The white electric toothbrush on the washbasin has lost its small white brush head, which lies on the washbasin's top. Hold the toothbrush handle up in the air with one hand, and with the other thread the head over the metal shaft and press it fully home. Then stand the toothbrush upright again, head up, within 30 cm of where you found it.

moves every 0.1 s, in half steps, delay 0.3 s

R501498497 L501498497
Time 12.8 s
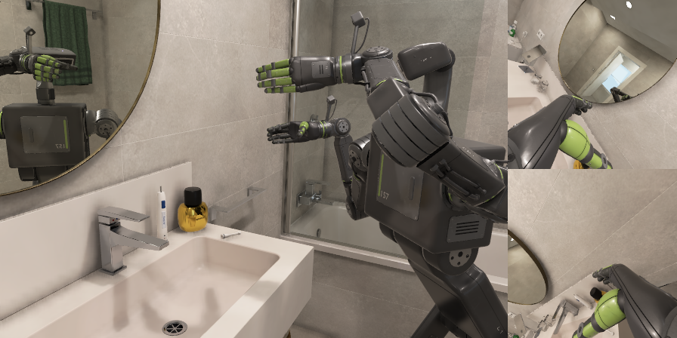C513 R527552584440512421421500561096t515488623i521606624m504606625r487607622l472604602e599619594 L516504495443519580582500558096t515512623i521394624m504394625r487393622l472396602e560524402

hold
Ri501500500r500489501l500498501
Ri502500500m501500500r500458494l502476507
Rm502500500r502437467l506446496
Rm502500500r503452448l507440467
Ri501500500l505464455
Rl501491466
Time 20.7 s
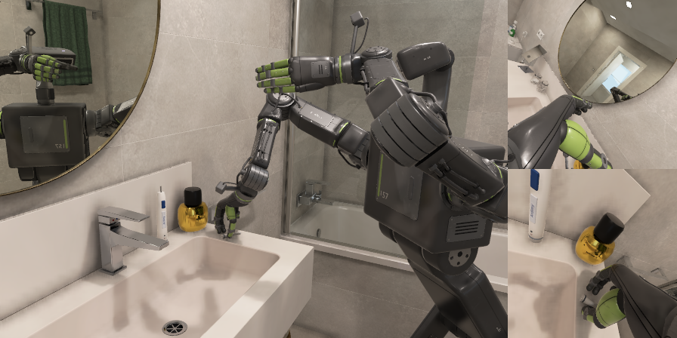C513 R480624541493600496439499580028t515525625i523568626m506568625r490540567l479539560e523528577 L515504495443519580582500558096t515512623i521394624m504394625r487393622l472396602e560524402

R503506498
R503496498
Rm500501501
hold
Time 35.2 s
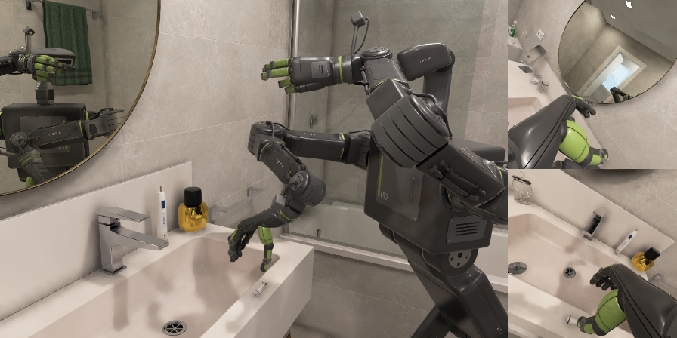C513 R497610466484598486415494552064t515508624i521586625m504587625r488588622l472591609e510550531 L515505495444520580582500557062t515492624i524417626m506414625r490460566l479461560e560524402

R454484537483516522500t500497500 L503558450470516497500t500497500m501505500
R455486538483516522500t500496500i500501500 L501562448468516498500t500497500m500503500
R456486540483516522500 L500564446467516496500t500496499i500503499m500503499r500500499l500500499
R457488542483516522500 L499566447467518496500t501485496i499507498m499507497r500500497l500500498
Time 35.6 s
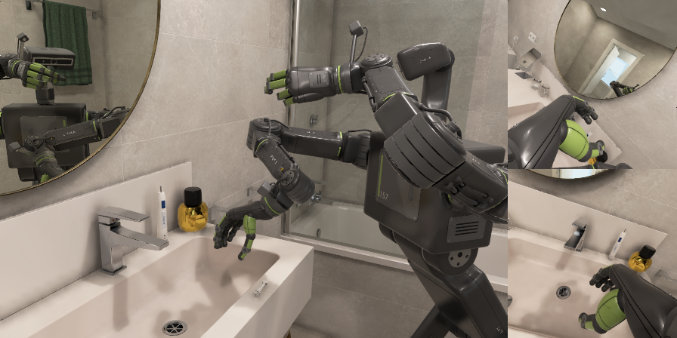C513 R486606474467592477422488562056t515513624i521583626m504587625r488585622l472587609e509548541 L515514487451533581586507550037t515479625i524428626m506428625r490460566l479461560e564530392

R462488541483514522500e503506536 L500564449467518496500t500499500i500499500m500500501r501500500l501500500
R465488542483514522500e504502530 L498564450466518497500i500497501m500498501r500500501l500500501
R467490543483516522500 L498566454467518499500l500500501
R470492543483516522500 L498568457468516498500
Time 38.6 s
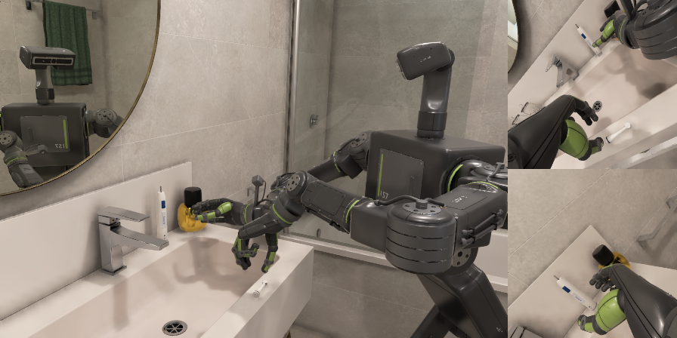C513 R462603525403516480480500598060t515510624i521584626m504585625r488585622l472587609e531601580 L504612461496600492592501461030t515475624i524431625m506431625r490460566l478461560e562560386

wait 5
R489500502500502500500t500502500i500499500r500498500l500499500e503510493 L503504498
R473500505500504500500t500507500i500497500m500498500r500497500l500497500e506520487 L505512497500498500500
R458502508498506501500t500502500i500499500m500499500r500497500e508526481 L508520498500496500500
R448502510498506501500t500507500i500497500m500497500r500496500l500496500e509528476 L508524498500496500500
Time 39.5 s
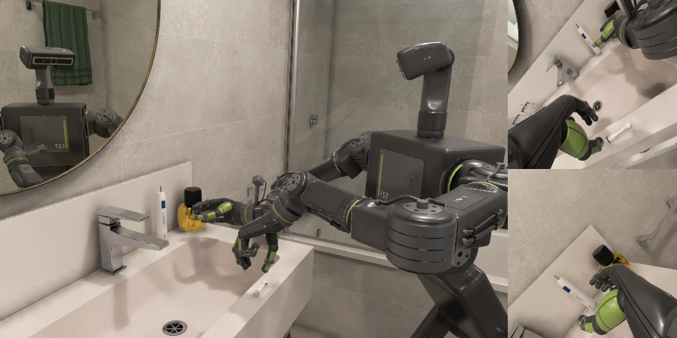C513 R461602525403516480480500598060t515510624i521584626m504585625r488585622l472587609e531601580 L504612461496600492592501461030t515475624i524431625m506431625r490460566l478461560e562560385

R438504514501506502500t500501500i500499500m500500501e508528470 L507526496500496500500
R437506515501506502500t500505500i500497500m500499500r500496500l500497500e503526466 L505526497i500501500m500501500
R443508513500504500500t500501500i500496500m500495500e501522467 L506526499500498500500
R452508510i500496500r500498500l500498500e501518471 L504520500t500498500
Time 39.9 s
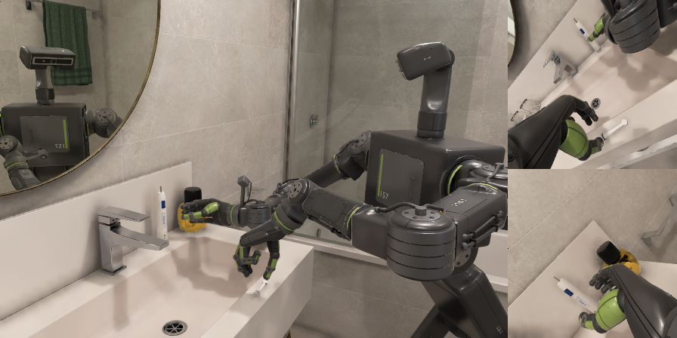C513 R451604527402516484484501599051t515516624i521581626m504583625r488581622l472582610e533606576 L505617460496600492593501463030t515475624i524431625m506431625r490460566l478461560e562562385

R466506506m500495500e500512477 L503514501t500499500
R477502504t500504500i500498500m500501500r500499500e499508482 L502510499
R489500502t500499500i500499500m500499500 L502504499
Rt500499500
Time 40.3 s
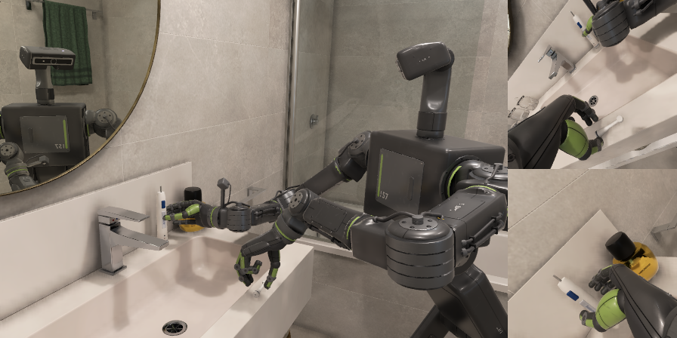C513 R438606530402516487487500599045t515517624i521577626m504578625r488578622l472580609e534611570 L505622460496600492594501465028t515475624i524432625m506432625r490460566l478461560e562566385

hold
hold
R502496499t500503500i500498500r500498500l500498500 L503500501
R499496498t500508499i500495499m500498500e501504490 L503504501
R498496497t500501500i500499500m500499500r500496500l500496500e502508487 L503506498
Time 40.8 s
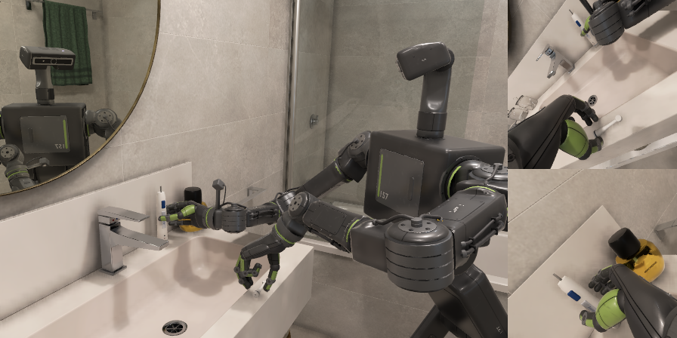C513 R436607531402516487486500599044t515517624i521576626m504577625r488577622l472579609e534612568 L505623460496600492594501465028t515474624i524432625m506432625r490460566l478461560e562567386

R501498497t500505500i500497500m500498500 L503506498
Rt500499500i500499500m500496500 L502506499
Rt500504500i500498500m500499500 L502506499
Rt500499500m500498500 L502506499
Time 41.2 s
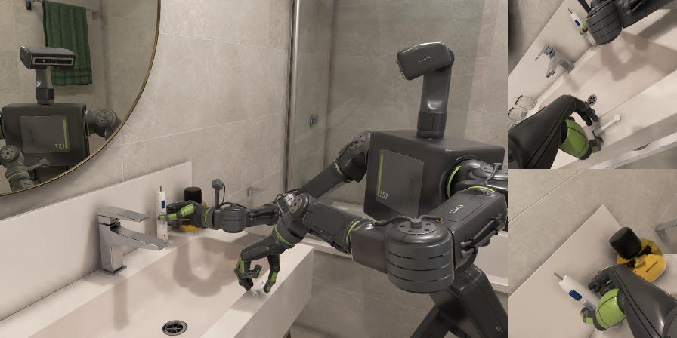C513 R435607530402516487486500599038t515522624i521573625m504576625r488574622l472576609e534613566 L505625460496600492594501465028t515474624i524432625m506432625r490460566l478461560e562567386

L502506499
L503506501
Ri500501500 L503506501
L502498499
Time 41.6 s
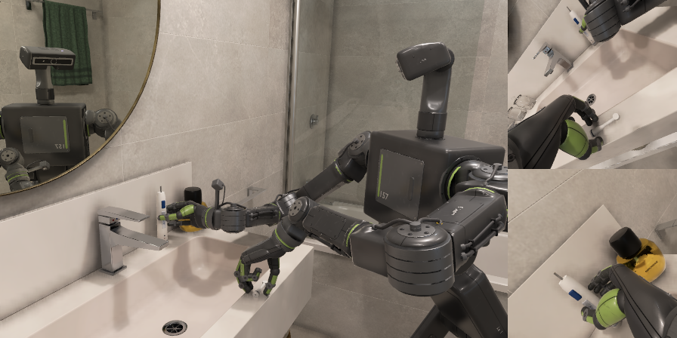C513 R436607530402516487486500599034t515523624i521571625m504573625r488573622l472575609e534613566 L505626460496600492593501465028t515474624i524432625m506432625r490460566l478461560e563568386

hold
L502498499
hold
hold
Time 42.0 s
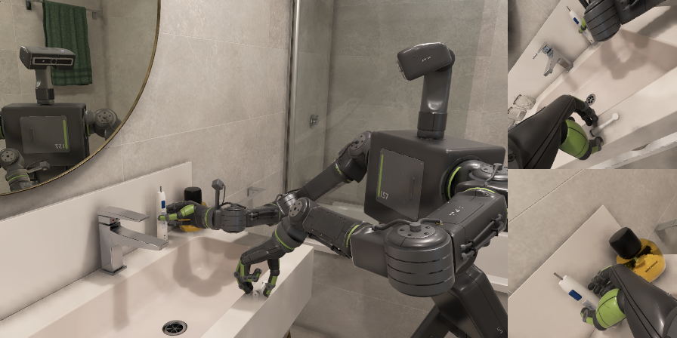C513 R436607530402516487486500599035t515522624i521572625m504572625r488573622l472575609e534613566 L505626460496600492593501465028t515474624i523432625m506432625r490460566l478461560e562569386

hold
Rt500505500i500495500m500495500r500495500l500496500 L503500501t500496500i500505500m500505500
hold
Ri500495500m500495500r500495500l500495500 Lt500496500i500506500m500505500
Rt500504500i500495500m500495500r500495500l500495500 Lt500496500i500506500m500505500
Rt500504500i500495500m500495500r500495500l501494500 Lt500496500i500506500m500505500
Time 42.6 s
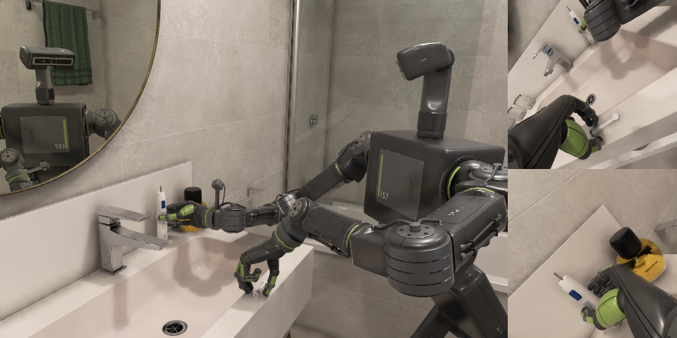C513 R436607530402516487486500599030t515524624i521569625m504569625r488570622l472573610e534613566 L505626460496600492594501465024t515472624i524434626m506434625r490460566l478461560e562569386

Rt500499500i500495500m499500500r500495500l501494500 Lt500496500i500507499m500505500
Rt500503499i500499499m500499499l500494500 Lt500496500i500507499m500505500
Rt501509498i500497499m500498499r500499500 Lt500496500i500506500m500505500
Rt501516496i500495498m500497499r500499499 Lt500501500m500500499
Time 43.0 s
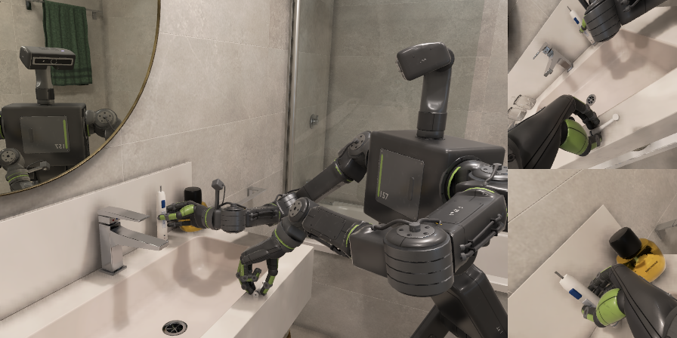C513 R436607530402516487486500599023t515526625i521564626m504565626r488564622l472566610e534613566 L505626460496600492594501465013t515468624i524440626m506441625r490460566l478461560e562569386

Rt501516496i500493498m500496499r500498499 Lt500495498i499502499m500503498l500500499
Lt501489496i499503497m500505497r500500497l501500497
Ri500492498 Lt501484495i498505497m500507497
Rt500514496 L503500498t501486496r500500497l501499497
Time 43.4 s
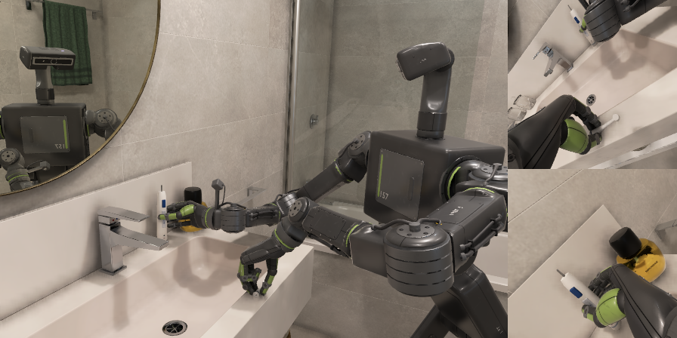C513 R436607530402516487486500599021t516528624i521564625m504564625r488563622l472561610e534613566 L505626460496600492594501465009t515467625i524445626m506443625r490460566l478461560e562569386

Li499506498r500500497l501499497
hold
R504482500e501504495 L502490499r500500497l500500498
R509462499e504508491 L502474499
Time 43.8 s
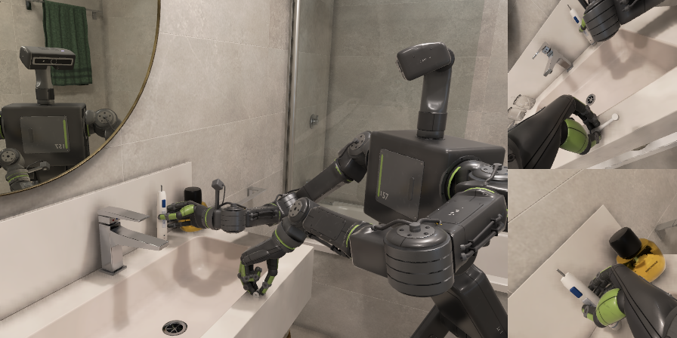C513 R436607530402516487486500599021t516528624i521564625m504564625r487563622l472561610e534613566 L505626460496600492593501464006t515464624i523444625m507443625r490460563l479460556e562569386

R521446499499492498500e506502506 L502456499503500501500m499507497r500499497l500500498
R531440498496484498500e506492529 L504444500505500497500
R538446498494476494500 L507440500511498491500
R539458495493468492500 L505442501518496487500r500499498l500499499
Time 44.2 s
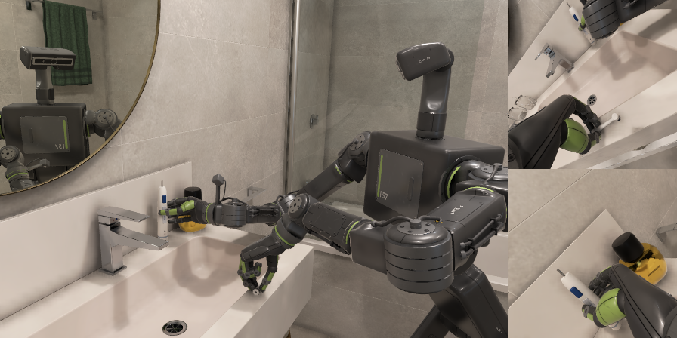C513 R437602530402516486486501599021t516528624i521564625m504564625r487563622l472561610e535614566 L505623460497600492594500465006t515464624i524444625m507443625r490460559l479460554e562567386

R540466493493464492500 L505446501523496484500
R540470493492464491500 L505450501525496483500
R540470493492464491500 L507454500525498483500r499499499l500499499
R539470491492464491500e519464563 L507456500523498484500
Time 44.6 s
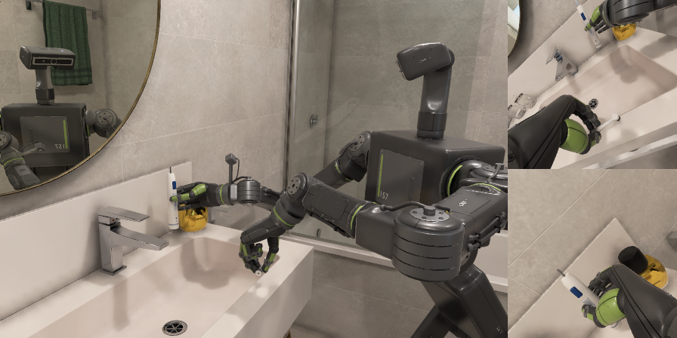C513 R444592529408520466466506594021t516528624i521564625m504564625r487563622l472561610e537612575 L506611461504600503594497466006t515464624i524444625m507443625r490458557l478459552e564562384

R539470491492464491500e519458563 L507454500522496482500
R540472493490464492500e523456558 L505454501524496481500
R540476493492464491500e525452557 L504454502525496483500
R539476491492464491500e526448555 L503454505525496483500
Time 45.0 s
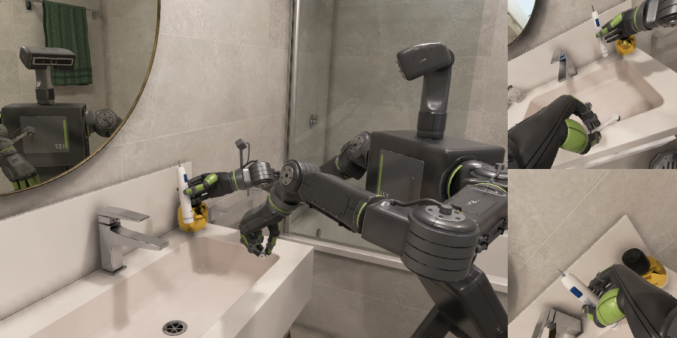C513 R453586526423523441443515581021t516529624i521564625m504564625r487563622l472561610e542606588 L508601462516596521594491467006t515464624i524444625m507443625r490458556l478458551e567560381

R538478489492464491500t499514496m501495498e526444552 L502456508525496483500
R538482489492464491500e528438551 L499456510525496483500
R539484491492466491500 L495456515524498481500
R539486491492464491500 L492454519524498481500
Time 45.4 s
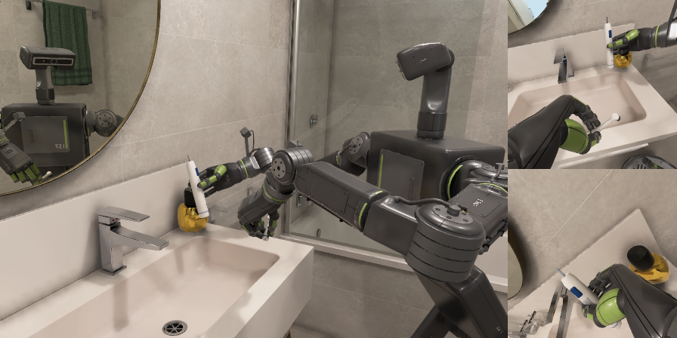C513 R462581523443523421425525561021t516529624i521564625m504564625r487563622l472561610e547596601 L508591464528588539594485468006t515464624i524444625m507443625r489458556l478458551e567560380

R538490489492464491500 L488454523523496484500
R536494490492464491500 L485454525523496484500
R536496490492464491500 L482454529525496483500
R535498488492466491500 L477454532523496484500
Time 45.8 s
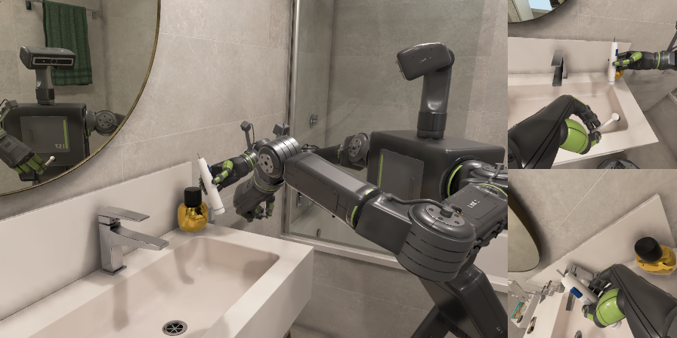C513 R471578520469521407413533537020t515529624i521564625m505564625r487564622l472561610e554582611 L507581468538575555592478467006t515464624i524444625m507443625r489458556l478458551e565560382

R535500488490468492500 L473454537523496484500
R537502487490466492500 L470452543523496484500
R538504486492464491500 L466452548523496484500
R539504484492462491500 L463450550523496484500
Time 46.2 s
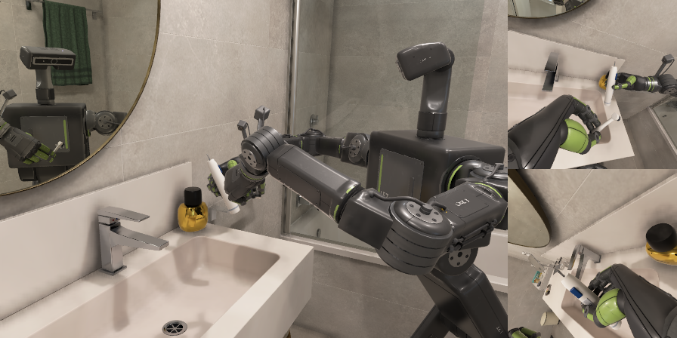C513 R479578518495517402409541511020t515529624i521564625m505564625r487564622l472561610e557567616 L502570476544559568590473465006t515464624i524444625m507443625r489458556l478458551e560561388

R539508484490462492500 L461452551525496483500
R539510484490464492500 L462452553525496483500
R539510484490464492500 L467458550523496484500
R539510484492464491500 L476468545523496484500
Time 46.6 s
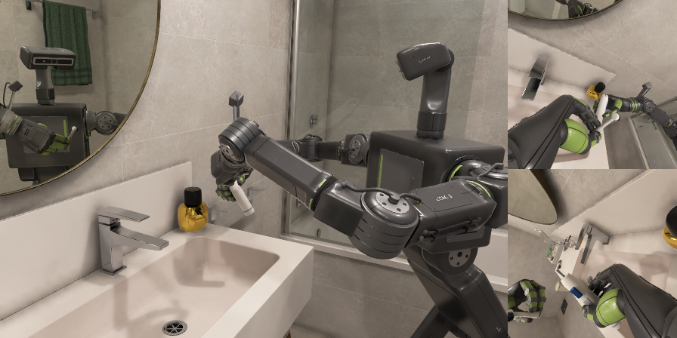C513 R488579515522510403413547485020t515529624i521564625m505564625r487564622l472561610e557573615 L493559487549539578587468462006t515464624i524444625m507443625r489458556l478458551e552560399

R538510482493464492500 L489488537523496484500
R538512482493464492500 L504508526523496484500
R536512483493468492500 L516522516520496486500
R530508484493472492500 L521530508516496488500
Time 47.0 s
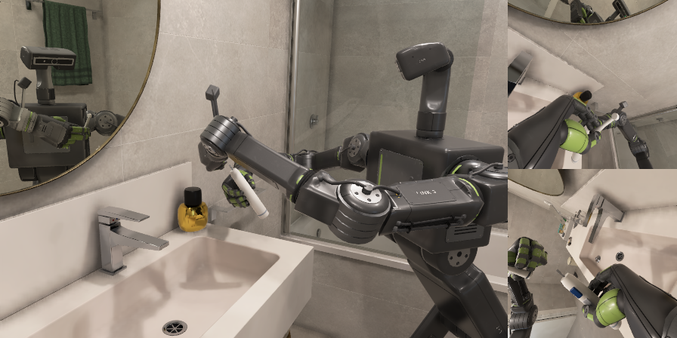C513 R497582512548501412424551459020t515529624i521564625m505564625r487564622l472561610e553586610 L486551498551518584583464458006t515464624i524444625m507443625r489458556l478458551e546560412

R525506487494478494500 L521528504514496492500
R520504490496482498500 L518522503510498494500
R513502495499490498500t500513497i499492498r501497499 L513512502507500496500
R506500499499496498500 Lt502488496r500499500
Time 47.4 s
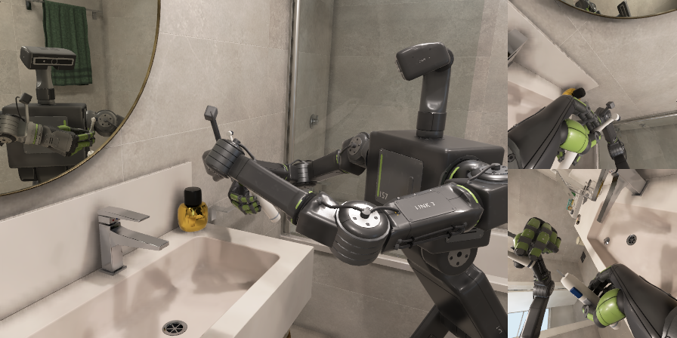C513 R504584509567493426439552440020t515529624i521564625m505564625r487564622l472561610e549594603 L489556502549501587581462455006t515464624i524444625m507443625r489458556l478458551e547570411

L504498500500500500500
Le497490499
R503496498
hold
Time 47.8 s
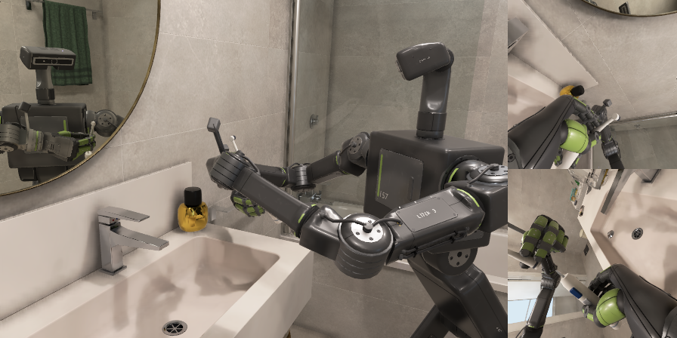C513 R506585509571491431444552435021t515528624i521563626m505564625r488563622l472561610e547597600 L490558502549496587580462454006t515464624i524444625m507443625r490457556l478458551e548575410

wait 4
L503498498
hold
hold
hold
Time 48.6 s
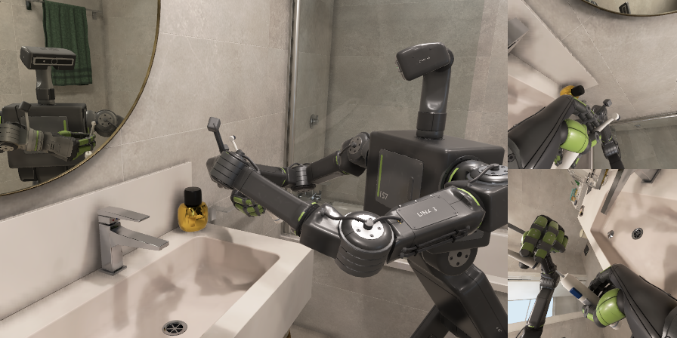C513 R506585509571491431444552435021t515528624i521563626m505564625r488563622l472561610e547597600 L490558502549497587580461454006t516464624i524444625m507444625r490457556l478458551e549574409

Lm499506498
Rt501514496m499495498
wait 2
L507502496497498499500
L509508495496494500500
L510512494496490500500
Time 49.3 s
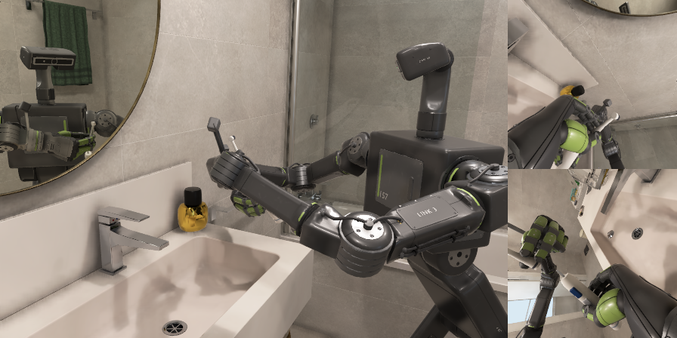C513 R506585509571491431444552436021t515528624i521564626m504564625r488563622l472561610e547597600 L490558502549497587580461454006t516464624i524444625m506444625r490457556l478458551e549574409

L512514493495490499500
L513514490493490500500
L512512493493490500500
L510508494495490499500
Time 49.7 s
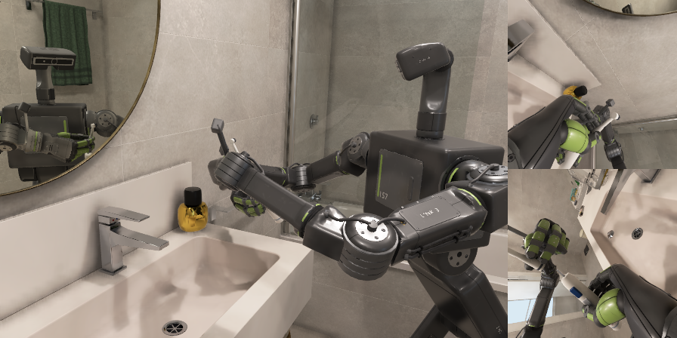C513 R506585509571491431444552436020t515528624i521564626m503564625r488563622l472561610e547597600 L491560502545499589582460458006t516464624i524444625m506444625r490457556l478458551e550574406

L509506495496494500500
L507502496498498501500t500488496
hold
hold
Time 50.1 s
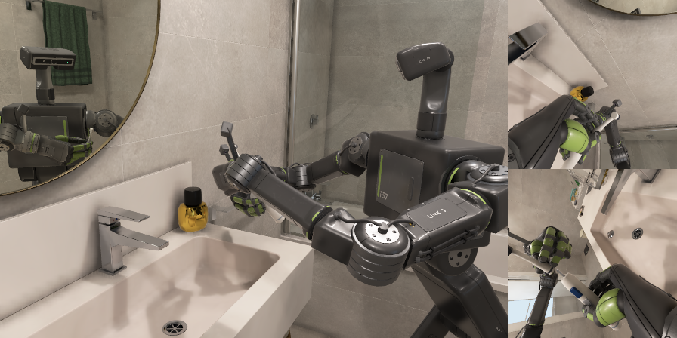C513 R506585509571491431444552435020t515528624i521564626m503564625r488563622l472561610e547597600 L493563501538503592584457467006t516464624i524444625m506444625r490457556l478458551e552573401

hold
hold
hold
hold
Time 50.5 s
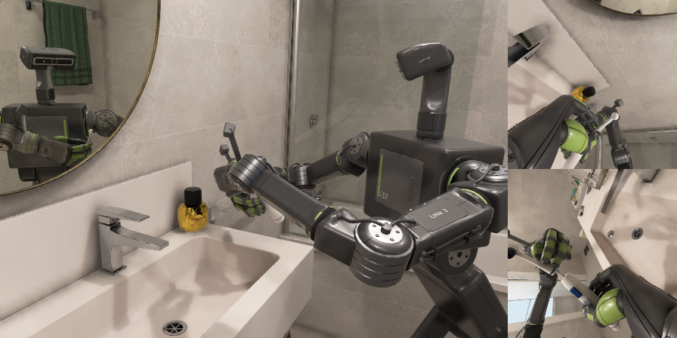C513 R506585509571491431444552435020t515528624i521564626m503564625r488563622l472561610e547597600 L493564500537504593585457468006t515464624i524444625m506443626r490457556l478458551e553573400

hold
hold
L502498496499496498500
L502500496497494499500
L504500495497496499500
L505500497499496498500
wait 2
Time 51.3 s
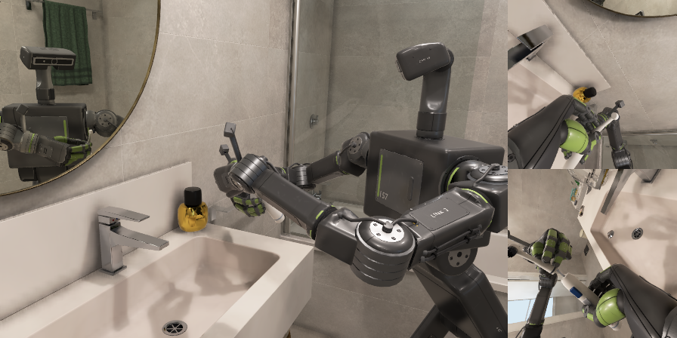C513 R506585509571491431444552435020t515528624i521564626m503564625r488563622l472561610e547597600 L493564500535505594585456470006t515464624i524444625m506443626r490457556l478458551e553572399

hold
hold
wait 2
Rt499513496m501495498r500498499
hold
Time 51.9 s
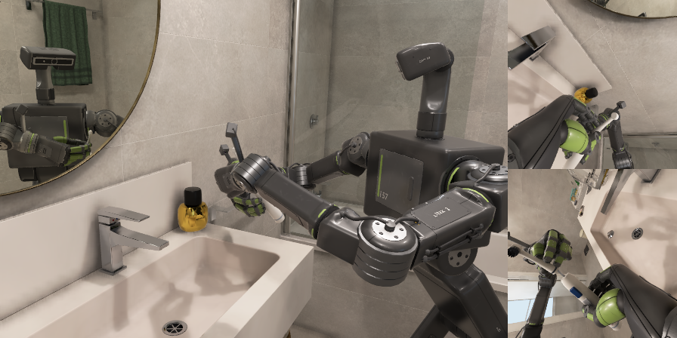C513 R506585509571491431444552436020t515528624i521564626m503564625r488563622l472561610e547597600 L493565500533505594585455472006t515464624i524444625m506443626r490457556l478458551e554571398

L503498498498500501500
L501498497496498500500
L501496497496498500500
L501496497497498502500
hold
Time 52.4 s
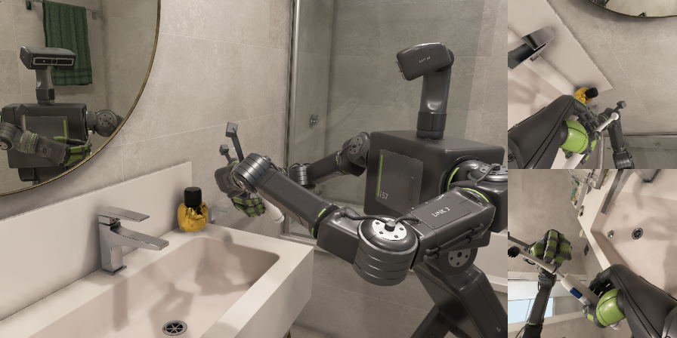C513 R506585509571491431444552435021t515528624i521563626m504564625r488563621l472561610e547597600 L493565500533506594585455473006t515464624i524444625m506443626r490457556l478458551e554571398

L503496498498498501500
L503496498
hold
hold
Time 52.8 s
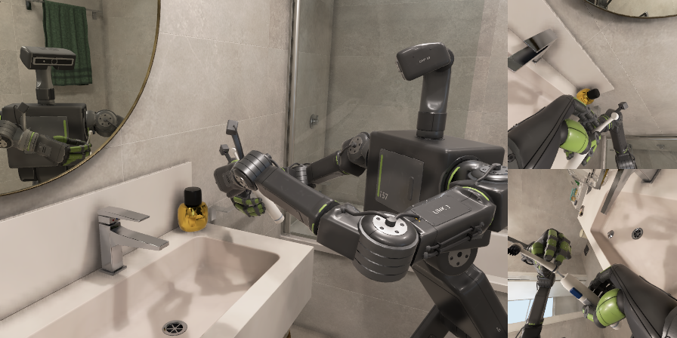C513 R506585509571491431444552435021t515528624i521563626m504564625r488563621l472561610e547597600 L492565500532508594586455475006t515464624i524444625m506443626r490457556l478458551e554569398

hold
Rt501514497r500498500
hold
hold
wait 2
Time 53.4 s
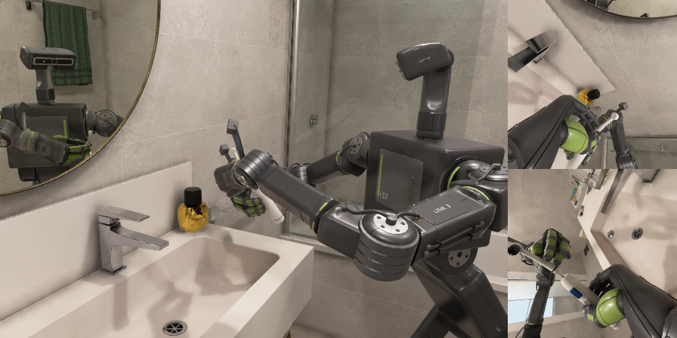C513 R506585509571491431444552435021t515528624i521563626m504564625r488564622l472561610e547597600 L492565500531509595586455476006t515464624i524444625m506443626r490457556l478458551e554569397

L503496501500504500500
L504496502
L504500502501502502500
L504500500
L506500499
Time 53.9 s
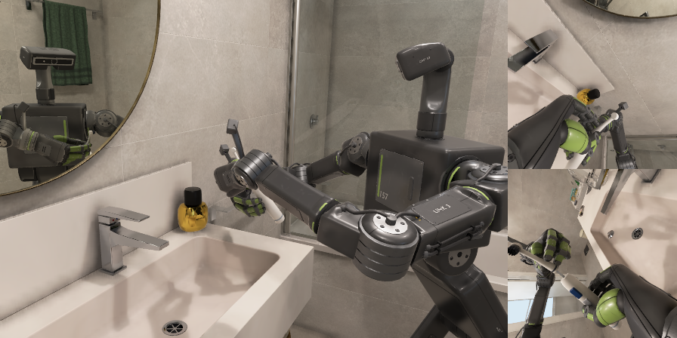C513 R506585509571491431444552436021t515528625i521563626m504564625r488564622l472561610e547597600 L493564500532509594586455475006t515464624i524444625m506443626r490457556l478458551e553569398

hold
hold
hold
L502500496
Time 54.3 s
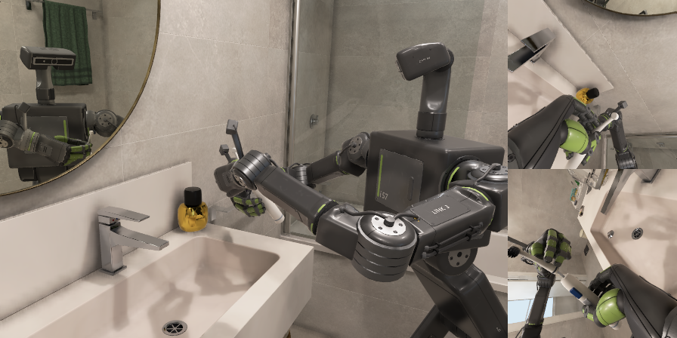C513 R506585509571491431444552436021t515528625i521563626m504564625r488564622l472561610e547597600 L493565500533508594586456474006t515464624i524444625m506443626r490457556l478458551e553570398

hold
L503500493
L503498493
L503498493
L501500495
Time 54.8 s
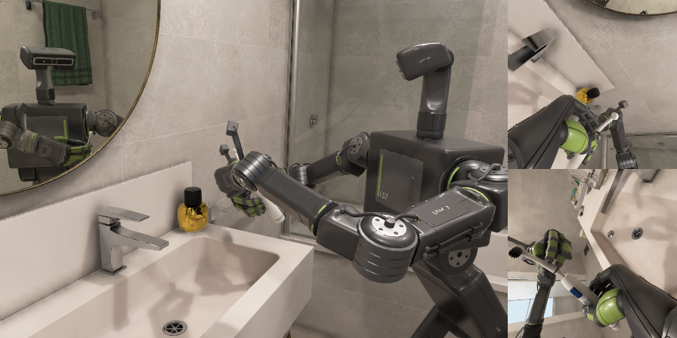C513 R506585509571491431444552436021t515528625i521564626m504564625r488563622l472561610e547597600 L493565500533508594586456474006t515464624i524444625m506443626r490457556l478458551e553570398

L502500496502498499500
L504500495506496499500
L507502496516492495500
L507504496523488491500
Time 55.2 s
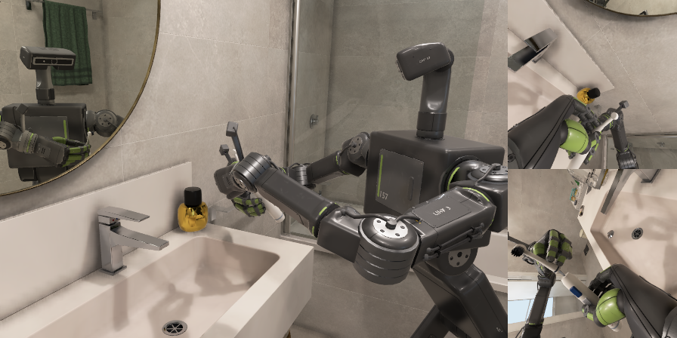C513 R506585509571491431444552436020t516528625i521564626m504564625r488563622l472561610e547597600 L493566499533508594586456474006t515464624i524444625m506443626r490457556l478458551e554570398

L508506498524486490500
L509506499524486493500
L507506500521488492500t500488496m500507496
L505504501515492494500
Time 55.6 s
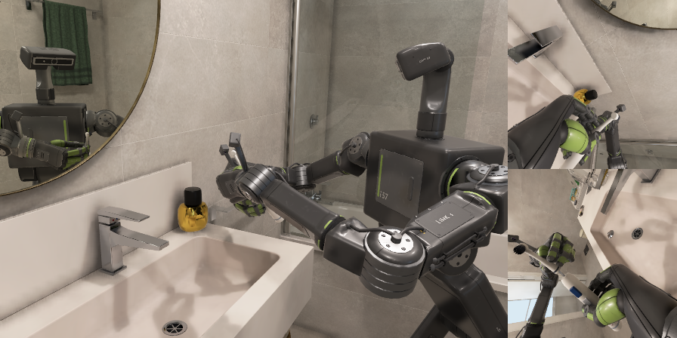C513 R506585509571491431444552436020t516528625i521564626m504564625r488563622l472561610e547597600 L493566499526495596586455474006t515464624i524444625m506443626r490457556l478458551e556575395

L504500500508496498500
hold
hold
hold
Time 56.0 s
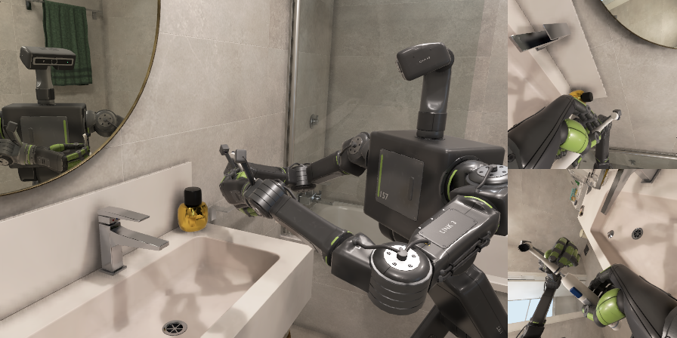C513 R506585509571491431444552435021t515528625i521564626m504564625r488563622l472561610e547597600 L494567499518481597585454475006t515464624i524444625m507444625r490457556l478458551e559581394

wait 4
L506500499506498499500
L507502500510494497500
L508504502
L507504503t500491497i499504498m499505498
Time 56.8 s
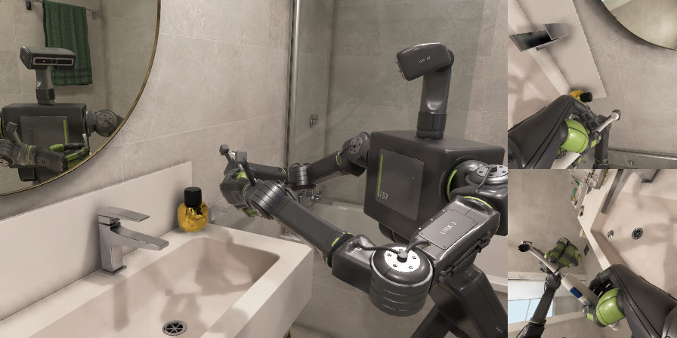C513 R506585509571491431444552435021t515528625i521564626m504564625r488563622l472561610e547597600 L494567499517480596585454475006t515464624i524444625m507444625r490457556l478458551e559582394

L505502501502500499500t500497499i500502499m500502499
Rt500513496r500497499 Lt500501500i500499500m500499500
Lt500503500i500497500m500497500
Lt499505500i500495500m500495500
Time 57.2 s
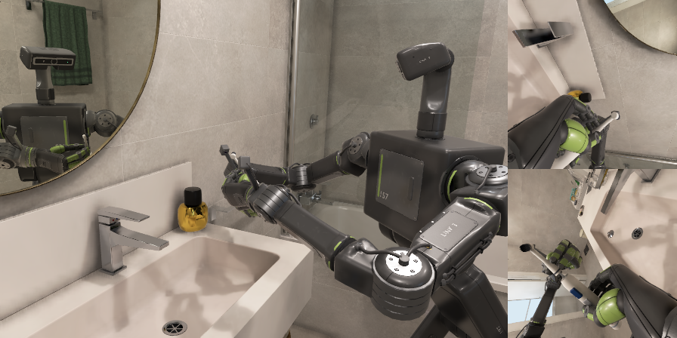C513 R506585509571491431444552435021t515528625i521564626m504564625r488564622l472561610e547597600 L494568499515476596585454476006t516465624i524444625m506444625r490457556l478458551e560583393

Lt499505500i500494500m500494500r500502503l501502504
Lt499502500r500501503l500501503
Lr500502506l501502505
Lr500501504l500500503
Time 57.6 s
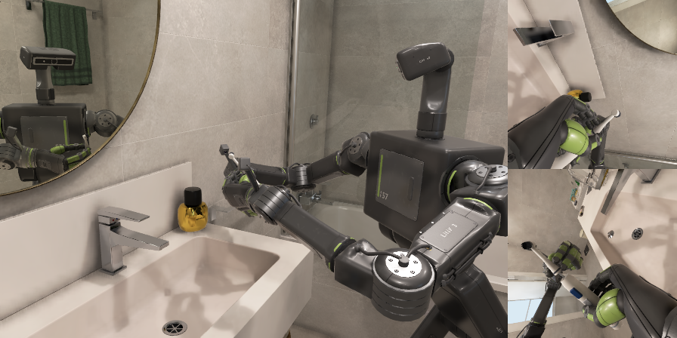C513 R506585509571491431444552436021t514528624i521563626m504564625r487563622l472561610e547597600 L494568500515475596585454475015t515469624i524440625m507439625r490457556l478458551e560583393

Ll500500503
Lr500500502l500500502
Lr500500502
Lr500500502l501500501
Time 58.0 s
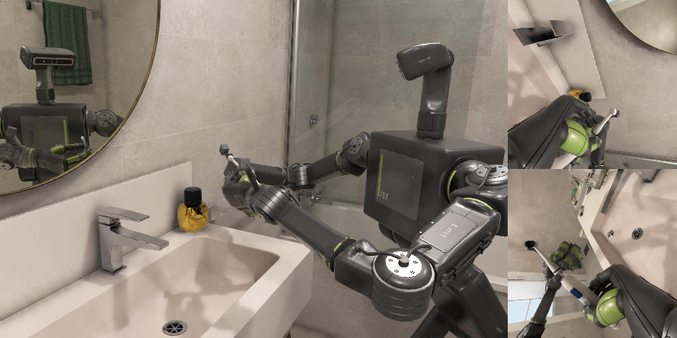C513 R506585509571491431444552436021t514528624i521563626m504564625r487563622l472561610e547597600 L494568499514475596585454475019t515470624i524436625m507436625r490459562l478460557e560583393

Lt500504500i500496500m500497500r500500502l501500501
L505496501504498502500
L505492504506496506500l500500501
Rt501514496 L503486510508494505500
L501480513508494505500t500499500i500501500
L501480513508494505500t501490498i499504499m499505498l501500499
